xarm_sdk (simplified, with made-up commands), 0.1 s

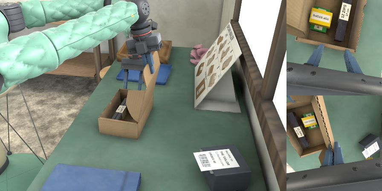R 853 -28 242, 23 -1 -97, 97 -1 23, 2. L 738 124 79, 0 -45 -90, -100 1 0, 53. Base. Camera 1055 -878 650, -22 83 -51, 97 25 -1
right.set_servo_cartesian([853.2, -28.3, 241.7, 166.8, 0.4, 89.2])
right.set_gripper_position(17)
left.set_servo_cartesian([738.1, 124.4, 78.6, -179.9, -26.4, -90.3])
left.set_gripper_position(409)
base.move(0.0, 0.0, 0.0)

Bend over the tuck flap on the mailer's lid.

right.set_servo_cartesian([851.8, -29.2, 229.5, 148.9, 0.3, 89.4])
right.set_gripper_position(0)
left.set_servo_cartesian([736.8, 122.8, 69.7, -180.0, -26.0, -90.7])
left.set_gripper_position(413)
base.move(-0.2, 0.1, 0.0)
